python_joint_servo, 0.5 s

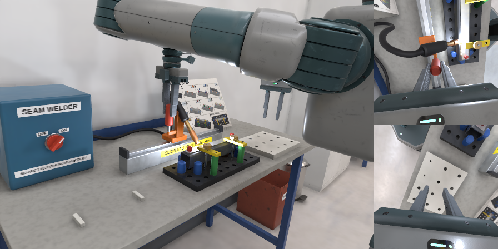R joints 81 74 -83 127 -93 90 125, 450 -396 158, 0 0 -100, 96 30 0, 44. L joints 100 23 -101 93 99 -82 -21, 625 73 201, 0 0 -100, -100 0 0, 30. Torso joints 775. Base. Camera -98 726 444, 67 -69 -28, -71 -71 6
right.servo_j([1.414, 1.300, -1.456, 2.218, -1.629, 1.563, 2.186])
right.gripper.move(0.044)
left.servo_j([1.744, 0.393, -1.771, 1.632, 1.720, -1.433, -0.363])
left.gripper.move(0.030)
torso.move(0.775)
base.move(0.000, 0.000, 0.000)

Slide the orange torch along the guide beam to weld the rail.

right.servo_j([1.411, 1.300, -1.458, 2.216, -1.632, 1.559, 2.183])
left.servo_j([1.744, 0.377, -1.777, 1.622, 1.725, -1.426, -0.360])
left.gripper.move(0.000)
torso.move(0.777)
